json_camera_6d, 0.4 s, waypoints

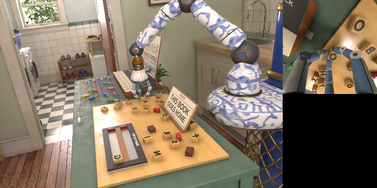R -1 5 1248, 10 91 40, 34 35 -87, 25, tips 0 -16 145, 21 9 146, -21 9 146. Base. Camera 480, -11 -93 -35
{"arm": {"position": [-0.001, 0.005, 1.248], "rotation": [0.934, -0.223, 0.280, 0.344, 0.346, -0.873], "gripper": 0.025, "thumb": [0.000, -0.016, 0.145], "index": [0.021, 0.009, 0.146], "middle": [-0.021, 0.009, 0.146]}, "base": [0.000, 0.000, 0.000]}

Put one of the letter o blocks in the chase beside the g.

{"arm": {"position": [-0.010, -0.015, 1.210], "rotation": [0.937, -0.206, 0.281, 0.338, 0.343, -0.876], "gripper": 0.010, "thumb": [0.000, -0.016, 0.144], "index": [0.013, 0.008, 0.144], "middle": [-0.013, 0.008, 0.144]}, "base": [0.000, 0.000, 0.000]}
